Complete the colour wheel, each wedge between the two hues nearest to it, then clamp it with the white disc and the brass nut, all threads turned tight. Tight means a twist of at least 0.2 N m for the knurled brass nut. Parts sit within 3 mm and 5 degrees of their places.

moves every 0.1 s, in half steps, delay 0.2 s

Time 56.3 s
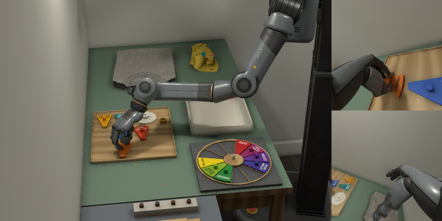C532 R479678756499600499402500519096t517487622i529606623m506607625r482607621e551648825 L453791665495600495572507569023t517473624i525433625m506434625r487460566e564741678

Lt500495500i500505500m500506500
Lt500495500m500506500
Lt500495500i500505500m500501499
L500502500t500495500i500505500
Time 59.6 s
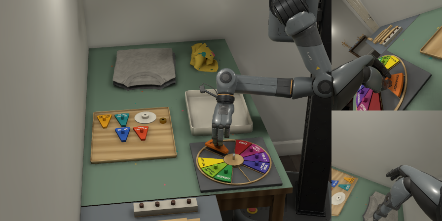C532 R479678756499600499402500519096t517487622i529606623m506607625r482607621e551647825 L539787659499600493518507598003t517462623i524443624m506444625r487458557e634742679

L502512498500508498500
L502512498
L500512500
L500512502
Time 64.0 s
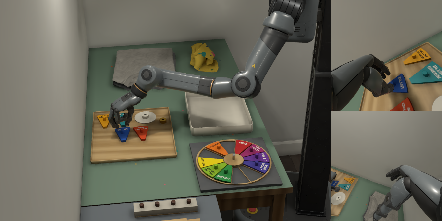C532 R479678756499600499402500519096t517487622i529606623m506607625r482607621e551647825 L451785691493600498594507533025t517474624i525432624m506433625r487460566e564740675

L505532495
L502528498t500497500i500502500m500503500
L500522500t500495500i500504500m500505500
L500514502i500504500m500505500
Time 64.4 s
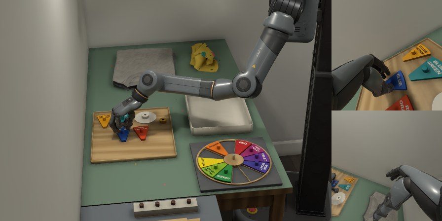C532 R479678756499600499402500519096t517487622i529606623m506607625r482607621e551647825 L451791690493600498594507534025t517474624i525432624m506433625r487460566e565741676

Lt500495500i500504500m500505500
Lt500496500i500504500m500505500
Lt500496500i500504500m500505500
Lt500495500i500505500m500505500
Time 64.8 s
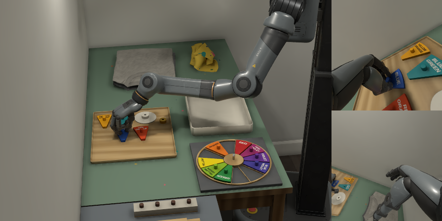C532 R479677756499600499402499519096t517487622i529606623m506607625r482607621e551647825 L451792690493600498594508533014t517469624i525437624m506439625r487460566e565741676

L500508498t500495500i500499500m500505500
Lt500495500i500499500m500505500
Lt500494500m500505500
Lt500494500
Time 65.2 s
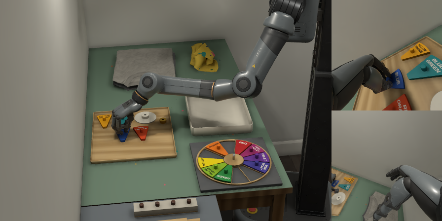C532 R479678756499600499402500519096t517487622i529606623m506607625r482607621e551647825 L451792690493600498594507533007t516465624i525440625m506444625r487460566e565741676

L500504498t501495498i500503499m500503498
L500484498t501489496i499506498m500505497r500499498
L500460496498502500500t502485494i499510497m500507496r500500497
L509438489500516500500t501485494m500505497
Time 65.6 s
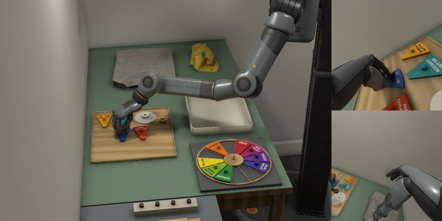C532 R479678756499600499402500519096t517487622i529606623m506607625r482607621e551647825 L452792690493600498594507533002t517462624i525438625m506448625r487460566e565741676

L525434479500530500500t501488495m500502499r500500497e525484439
L540446470500546500500t502490496m500500501r500500497
L550464470500556500500m500503499
L556476470500560500500t502488496i499511497m500504498r500500497
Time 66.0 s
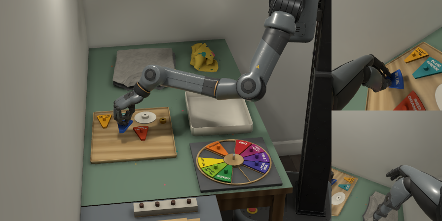C532 R479678756500600499402500519096t517487622i529606623m506607625r482607621e551647825 L455780687493600498598508519000t516460623i525438625m506451623r487460562e568739669

L559484475500560498500t502486495
L565490478502560498500r500499497
L571494478502560498500
L577498477500560498500
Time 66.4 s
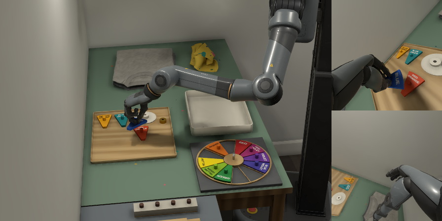C532 R479678756500600499402500519096t517487622i529606623m506607625r482607621e551647825 L467775681493600501597507476000t516460623i525438625m506452623r487460559e579732652

L582498473500558498500i499511496r500499499
L586500472502558498500e543448459
L588500470502560498500
L593500467502560498500
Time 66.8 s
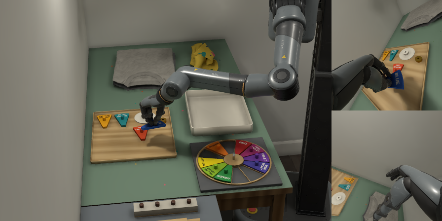C532 R479678756500600499402500519096t517487622i529606623m506607625r482607621e551647825 L483775676494600504577507437000t516460623i525439625m506452623r487458557e588718638

L597498463502560500500
L600500457500560500500
L601500450500560498500
L604500442500560496500
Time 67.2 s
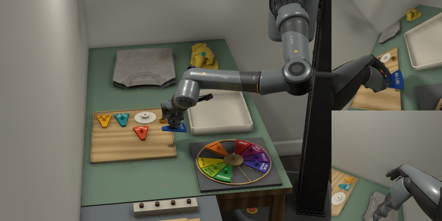C532 R479678756500600499402500519096t517487622i529606623m506607625r482607621e551647825 L503775670496600506543508410000t516460623i525439625m506452623r487458557e598711633

L605500434500560496500
L605502428500560498500
L606504420500560498500
L605506414500558498500
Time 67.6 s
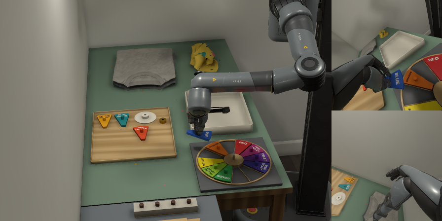C532 R479678756500600499402500519096t517487622i529606623m506607625r482607621e551647825 L525775657499600507501507400000t516460623i525439625m506452623r487458557e606707631

L601508409500556498500e521468492
L596512407498554498500t503487496i499511496r500499499e517466492
L590516408498552498500
L576526418498544498500
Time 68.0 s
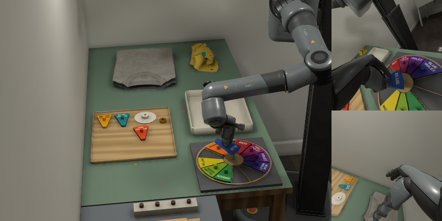C532 R479678756499600499402500519096t517487622i529606623m506607625r482607621e551647825 L547776639501600507460507409000t516460623i525439625m506452623r487458557e613701630

L558532434498532498500
L533538462498518498500
L512536487
L502524498
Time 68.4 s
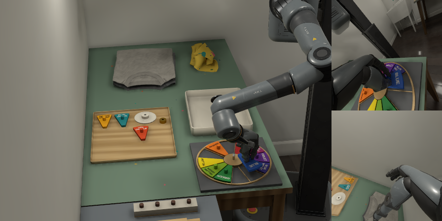C532 R479678756499600499402500519096t517487622i529606623m506607625r482607621e551648825 L560781625504600506437507422000t517460623i525439625m506452623r486457556e616698629

Lt502489497i499510497m500502499
Lt502492497i499509497m500501499
hold
L500500500
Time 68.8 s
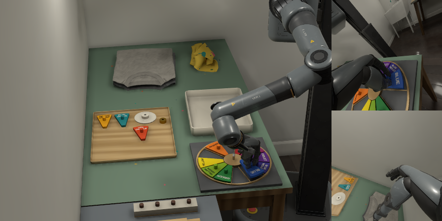C532 R479678756499600499402500519096t517487622i529606623m506607625r482607621e551648825 L562786623504600505435507424000t517461624i525439625m506452623r486457556e614700630

L498506500497494496500
L496512502495488491500
L498514502497492494500
L500514500
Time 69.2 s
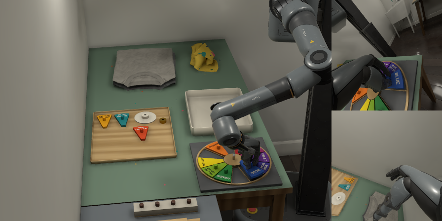C532 R479678756499600499402500519096t517487622i529606623m506607625r482607621e551648825 L562787623507600504438507422000t517461623i525439625m506452622r486457556e614700630

L500512500
L500510500
L502508500
hold
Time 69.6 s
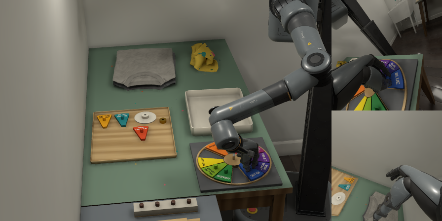C532 R479678756499600499402500519096t517487622i529606623m506607625r482607621e551648825 L561790623508600503440508421000t517461623i525439625m506452622r486457556e612702630

L500500500
hold
Lt501493498i499507498
Lt500498500i500502500
L500498500t500501500i500499500m500499500
Lt500501500i500499500m500498500
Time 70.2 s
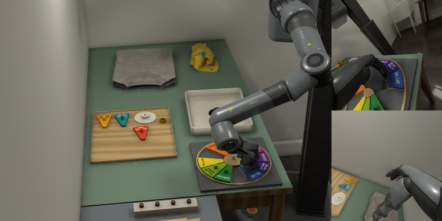C532 R479678756499600499402500519096t517487622i529606623m506607625r482607621e551648825 L562791623508600503440508421000t517461623i525439625m506452622r486457556e612703630

Lt500502499i500498499m500497500
Lt500503500i500498500
Lt500506500i500495500m500491501r500501502
Lt500506500i501495500m500485502r500501505
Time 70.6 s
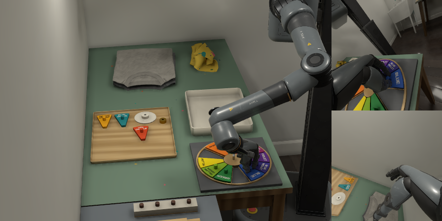C532 R479678756499600499402500519096t517487622i529606623m506607625r482607621e551648825 L562790623508600503440508421003t517463623i525436625m506451622r486457556e612703630

Lt500505500i500497500m500483502r500501506
Li500501499m500487501r500501505
L500496500t500504501i500500499m500495501r500501505
L500476502t500504500i500499500r500501504
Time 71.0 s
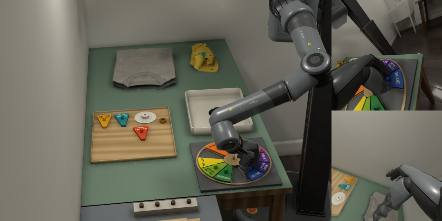C532 R479678756499600499402500519096t517487622i529606623m506607625r482607621e551648825 L562790623508600503440508421018t517469623i525431625m506437624r487458560e612703630

L495454505500498500500i500500501r500501503
L473444525500490500500t500502500m500501500e501472492
L446446548500484502500i500501500r500500501
L422458567502478504500
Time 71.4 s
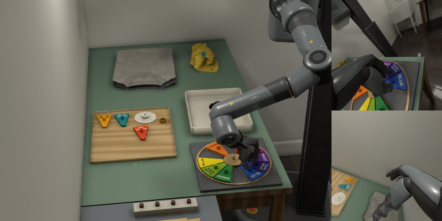C532 R479678756499600499402500519096t517487622i529606623m506607625r482607621e551648825 L561784624508600503441507420025t517473623i525432625m506432625r487460566e613700629

L408470578502472504500
L400480581502470502500
L398488582502470502500
L396496580502470504500e444528510
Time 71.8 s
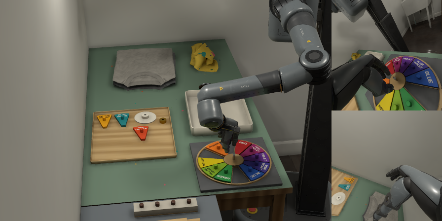C532 R479678756499600499402500519096t517487622i529606623m506607625r482607621e551648825 L543775639505600505456506411025t517474624i525432625m506432625r487460567e609700629

L396500578503470504500e442530513
L394500576502468504500e438534517
L392502578502468502500e435536522
L392502576500470502500
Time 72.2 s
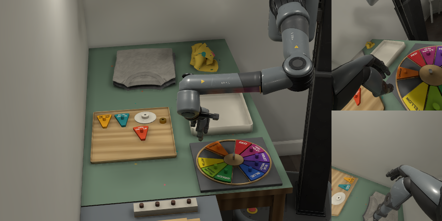C532 R479678756499600499402500519096t517487622i529606623m506607625r482607621e551647825 L521774656502600507476507403025t517474624i525432625m506432625r487460567e597706631

L392502576500472502500
L393504574500472502500
L390506576500470502500
L392512576500472502500
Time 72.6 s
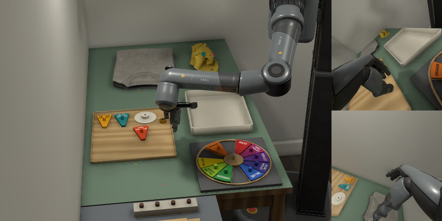C532 R479678756499600499402500519096t517487622i529606623m506607625r482607621e551647825 L498775672501600507498507400025t517474624i525432625m506432625r487460567e582713637

L396516574500474502500
L412526564500478502500
L432536550500482504500
L462542528
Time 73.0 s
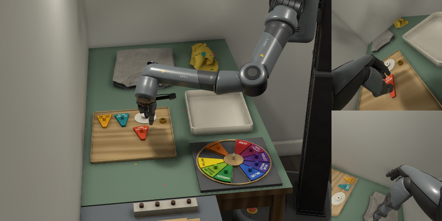C532 R479678756499600499402500519096t517487622i529606623m506607625r482607621e551647825 L475777687500600508517508402025t517474624i525432625m506432625r487460567e565719648

L489538509
L500526498
hold
L500502498498500500500
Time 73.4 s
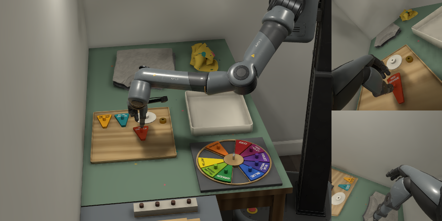C532 R479678756499600499402500519096t517487622i529606623m506607625r482607621e551647825 L469785692498600508523508403025t517474624i525432625m506432625r487460567e558723656

hold
hold
L504508497
L507520493
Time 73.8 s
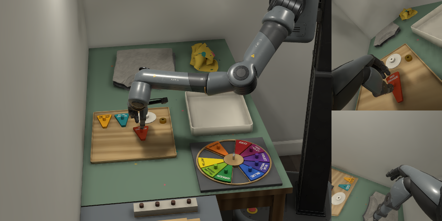C532 R479678756499600499402500519096t517487622i529606623m506607625r482607621e551647825 L469785692499600507523507403025t517474624i525432625m506432625r487460567e558723656

L505526495
L502526498t500497500i500503500m500503500
L500520502t500495500i500505500m500505500
L500514502t500495500i500505500m500505500
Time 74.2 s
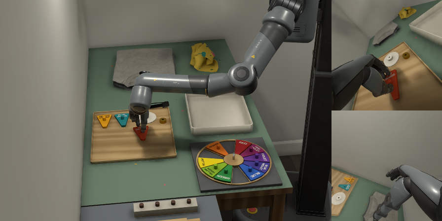C532 R479678756499600499402500519096t517487622i529606623m506607625r482607621e551647825 L469790691498600507523507403025t517474624i525432625m506432625r487460567e558724657

Lt500495500i499505500m500505500
Lt500495500i499505500m500505500
Lt500495500i499505500m500505500
L500502500t500495500i499506500m500506500
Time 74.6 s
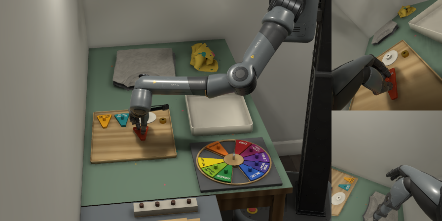C532 R479678756499600499402500519096t517487622i529606623m506607625r482607621e551647825 L469792691498600507523507403015t517469624i525438625m506438625r487460567e558725658

Lt500495500i499506500m500501500
Lt500498499i500502499m500502499
Lt501492497i500503498m500504497r500500499
Lt502487495i500506497m500507496r500500497
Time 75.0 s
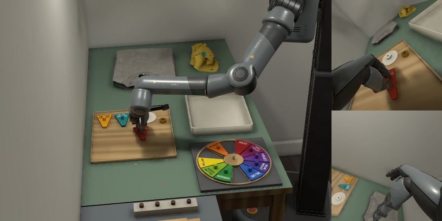C532 R479678756499600499402500519096t517487622i529606623m506607625r482607621e551647825 L469792691498600507523507403006t516465624i524443626m506442625r487460567e558725658

L500498500t502486495
L500476500i499507497m500507497r500500497
L504452497r500500497
L528438483r500500497e534480452
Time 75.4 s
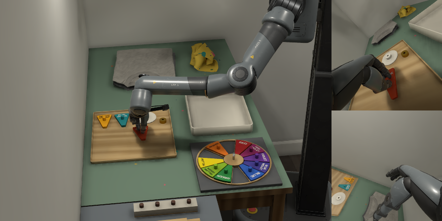C532 R479678756499600499402500519096t517487622i529606623m506607625r482607621e551647825 L469792691499600507523507403003t517463623i524443625m506443624r487460564e558725658

L556440466r500500497
L587452450t501486495i499508498m500507497r500500497
L606466440502502500500
L616478441r500499498
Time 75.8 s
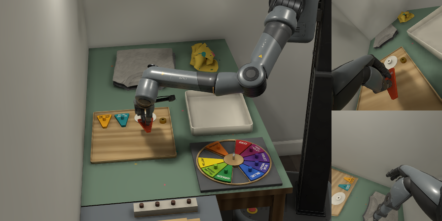C532 R479678756500600499402500519096t517487622i529606623m506607625r482607621e551648825 L477779686498600506523507403003t517463623i524443624m506443624r487460560e565721649

L621484444500504498500
L623490448
L625496452t502486495r500499499
L628500457502502498500
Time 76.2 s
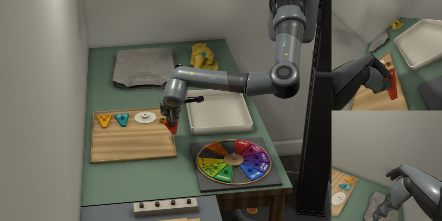C532 R479678756500600499402500519096t517487622i529606623m506607625r482607621e551648825 L502775674498600506521507403003t516463623i524444625m506443624r487459558e588715636

L630504461502504498500
L629510465500504498500
L627516469500504498500e609470517
L604530476e582480520
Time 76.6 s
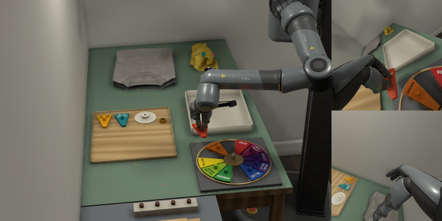C532 R479678756500600499402500519096t517487622i529606623m506607625r482607621e551648825 L525775666498600507520507402003t516463623i524444625m506443624r487458557e613708632

L577542483e556492519
L541546491e523504511
L515540496
L500524498
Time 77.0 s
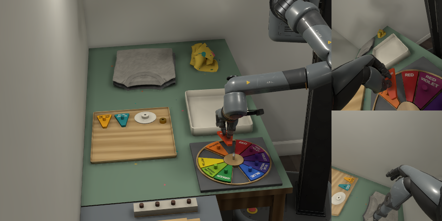C532 R479678756499600499402500519096t517487622i529606623m506607625r482607621e551648825 L548781661498600507518507402003t516463623i524444625m506443624r487458557e632704636

hold
hold
hold
hold
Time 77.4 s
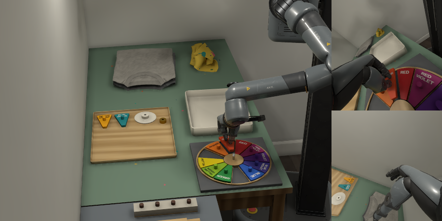C532 R479678756500600499402500519096t517487622i529606623m506607625r482607621e551648825 L550786661499600507518507402003t516463623i524444625m506443624r487458557e632705637

L500508500498502498500
L500514498499504494500
L500514498
L500512500
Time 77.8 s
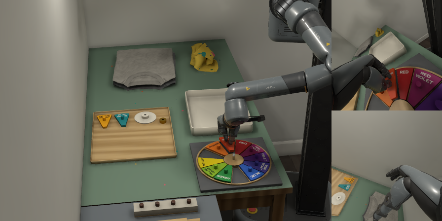C532 R479678756499600499402500519096t517487622i529606623m506607625r482607621e551648825 L550787661500600507517506402003t516463623i524444625m506443624r487458557e631705637

L502512502
L502510500
L500506500
L500504500
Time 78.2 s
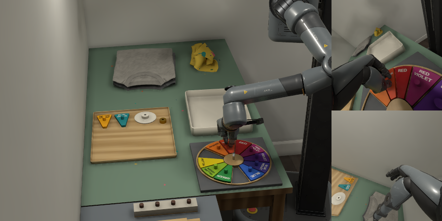C532 R479678756499600499402500519096t517487622i529606623m506607625r482607621e551648825 L550790661502600507517506402003t516463623i524444625m506443624r487458557e629707636

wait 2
Lt502490497i500506498m500505498
Lt501496499i500502499m500502499
Lt500501500i500499500m500499500
Lt500501500i500499500m500499500
Lt500502500i500498500m500498500
L500500500t500502500i500498500m500498500
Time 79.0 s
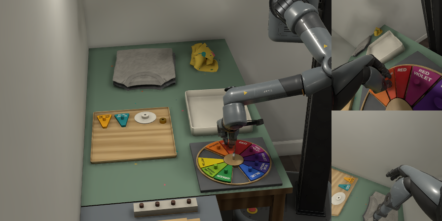C532 R479678756499600499402500519096t517487622i529606623m506607625r482607621e551648825 L550791661502600507517506402005t516464623i524443625m506442625r487458557e629707636

Lt500506500i501493500m500495500r500501501
Lt500507500m500495500r500501505
Lt500507500i500496500m500497500r500501505
Lt500506500r500501506
L500496500t501507501i500498500m500498500r500501505
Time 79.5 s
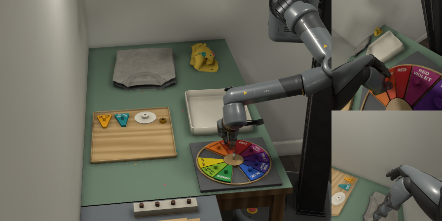C532 R479678756499600499402500519096t517487622i529606623m506607625r482607621e551648825 L550791661502600507517506402015t517468623i525437625m506437625r487459559e629707636

L500476500t501507501i500497500m500497500
L494452503500498500500t500502500r500500502
L464442516500486500500t500498500r500500501
L430444528500474502500
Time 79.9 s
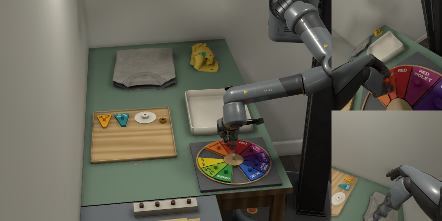C532 R479678756499600499402500519096t517487622i529606623m506607625r482607621e551648825 L550790661502600507517506402024t517475624i525435625m506435625r487460565e630706636

L401456535500464502500e461506487
L383470538500456502500
L374482539500452502500
L373490537500450504500
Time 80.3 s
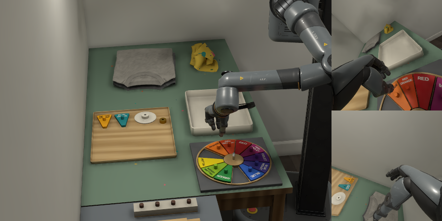C532 R479677756499600499402500519096t517487622i529606623m506607625r482607621e551648825 L537777665500600506533506406025t517475624i525433625m506433625r487460566e626706634

L371496535500450504500
L371498535500452504500
L371500537500454504500
L368500539500454504500
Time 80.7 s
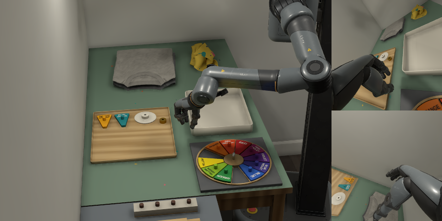C532 R479678756499600499402500519096t517487622i529606623m506607625r482607621e551648825 L513775672497600506561506421025t517474624i525433625m506433625r487460566e610711633

L370500543500452502500
L374500547500454502500e405572571
L377502554498456502500
L380504562498456502500
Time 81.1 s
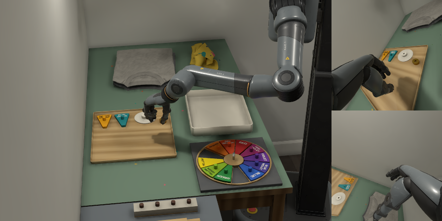C532 R479678756499600499402499519096t517487622i529606623m506607625r482607621e551648825 L481774681495600504586507450025t517474624i525433625m506433625r487460566e589722640

L385504571498456502500
L390508582498456502500
L397512590498458502500
L406518594498462504500
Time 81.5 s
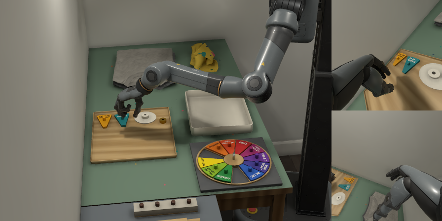C532 R479678756499600499402500519096t517487622i529606623m506607625r482607621e551648825 L456775693494600502598506480025t517474624i525433625m506433625r487460566e568733659

L422524581498470504500
L438532563498478502500
L465538536498488502500
L490538513
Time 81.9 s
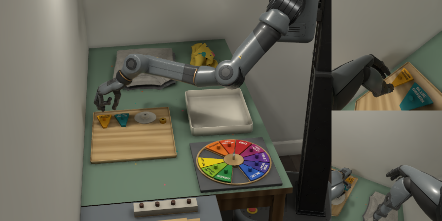C532 R479678756499600499402500519096t517487622i529606623m506607625r482607621e551648825 L435778711493600500599507507025t517474624i525433625m506433625r487460566e549732684

L502526500
L502510498500500500500
hold
hold
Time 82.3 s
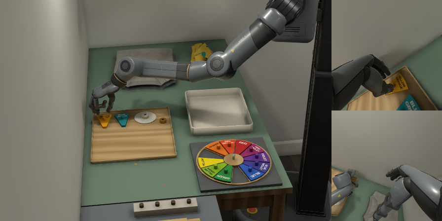C532 R479678756499600499402500519096t517487622i529606623m506607625r482607621e551648825 L431785716493600499599508513025t517474624i525433625m506433625r487460566e544729692

hold
hold
L504510500
L508520501
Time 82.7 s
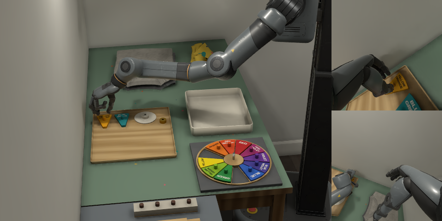C532 R479678756499600499402500519096t517487622i529606623m506607625r482607621e551648825 L431785715493600499599507513025t517474624i525433625m506433625r487460566e544729692

L506528501
L502526498t500497500i500504500m500503500
L500520500t500494500i499506500m500505500
L500514500i499506500m500505500
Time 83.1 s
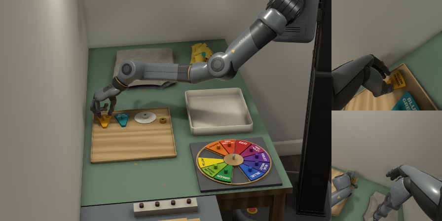C532 R479678756499600499402500519096t517487622i529606623m506607625r482607621e551648825 L432789715493600499599507513025t517474624i525433625m506433625r487460566e545730693

Lt499495500i499507500m500505500
L500502500t499495500i499507500m500505500
Lt500495500i499507500m500505500
Lt500495500i499507499m500503500
